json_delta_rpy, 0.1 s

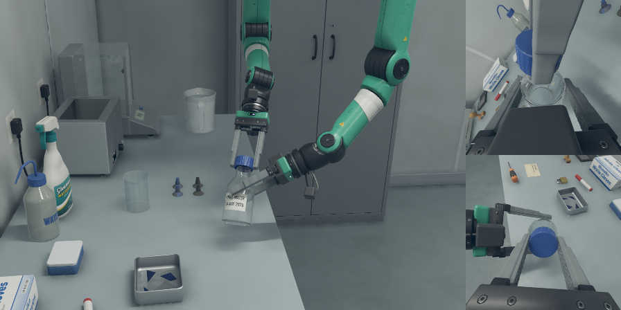R 265 -27 184, 67 34 -67, 44 -90 -2, 46. L 307 -6 124, 61 -63 -48, -75 -27 -60, 69. Base. Camera 1210 727 718, -71 -59 -39, -64 76 1

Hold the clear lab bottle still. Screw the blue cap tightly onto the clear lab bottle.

{"right": {"position": {"x": 0.5, "y": 0.4, "z": -0.5}, "rotation": {"roll": -1.0, "pitch": 2.3, "yaw": 0.1}, "grip": 0.45}, "left": {"grip": 0.74}}
